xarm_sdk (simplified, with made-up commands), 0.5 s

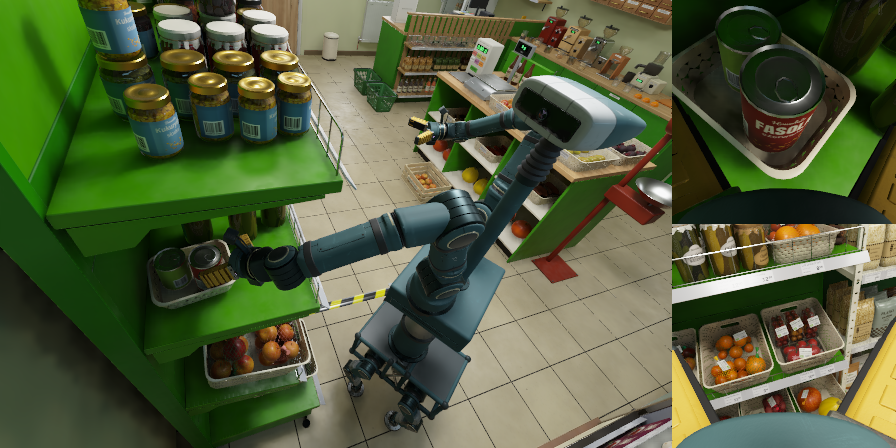R 448 -270 1350, 75 66 -7, 66 -75 7, 87. L 459 617 1344, 86 16 -48, 18 -98 0, 87. Camera 32 860 1956, 36 -60 -71, -78 -62 13
right.set_servo_cartesian([448.1, -269.7, 1350.0, 136.7, -84.5, 84.4])
right.set_gripper_position(848)
left.set_servo_cartesian([459.4, 617.1, 1344.1, -179.7, -61.0, 10.0])
left.set_gripper_position(850)

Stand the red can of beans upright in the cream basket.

right.set_servo_cartesian([448.3, -269.4, 1349.9, 136.9, -84.5, 84.2])
left.set_servo_cartesian([430.9, 612.2, 1359.2, -180.1, -60.2, 9.9])
